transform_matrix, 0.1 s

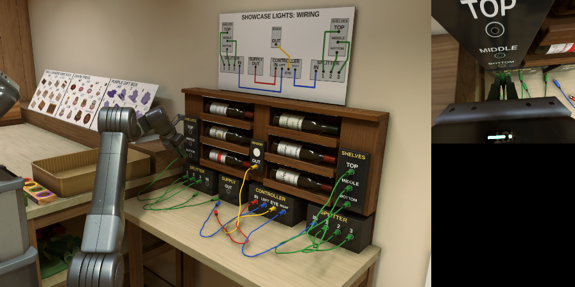R 688 372 945, 58 -1 -81, -1 -100 1, 12. Base. Camera -347 -797 1414, 70 66 -26, 69 -72 1
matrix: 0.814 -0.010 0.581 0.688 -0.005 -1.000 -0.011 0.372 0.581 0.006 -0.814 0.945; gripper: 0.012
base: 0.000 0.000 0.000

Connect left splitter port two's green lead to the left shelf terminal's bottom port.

matrix: 0.814 -0.010 0.580 0.693 -0.005 -1.000 -0.011 0.373 0.580 0.006 -0.814 0.944; gripper: 0.000
